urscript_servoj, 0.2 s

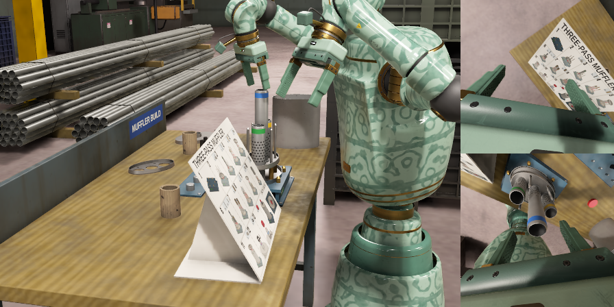R joints 136 18 -103 93 -86 119 12, 417 -60 333, -24 -8 -97, 32 -95 -1, 78. L joints 105 83 -51 118 -147 136 -4, 442 449 388, 50 16 -85, 30 -95 0, 110. Torso joints 248. Base. Camera 768 1585 602, -15 -95 -28, -99 16 -1
servoj([2.3678, 0.3075, -1.7909, 1.6220, -1.5042, 2.0709, 0.2157]) # right
rq_move(73) # right
servoj([1.8308, 1.4460, -0.8971, 2.0542, -2.5580, 2.3752, -0.0701]) # left
rq_move(0) # left
set_torso([0.248])
set_base([0.000, 0.000, 0.0000])

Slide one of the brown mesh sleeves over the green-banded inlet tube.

servoj([2.3870, 0.2840, -1.8163, 1.4970, -1.5019, 2.1238, 0.2425]) # right
servoj([1.8310, 1.4448, -0.8973, 2.0535, -2.5587, 2.3757, -0.0704]) # left
set_base([0.000, 0.000, -0.0003])
